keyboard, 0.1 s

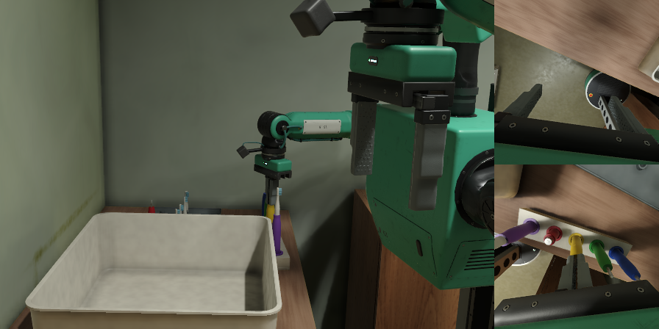R 78 462 1548, 0 100 1, -56 -1 83, 4. L 135 132 526, 0 100 0, -23 0 97, 110. Base. Camera 606, 1 23 97, 100 -2 0

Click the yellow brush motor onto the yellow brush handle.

R> d1 r4 w1 x4
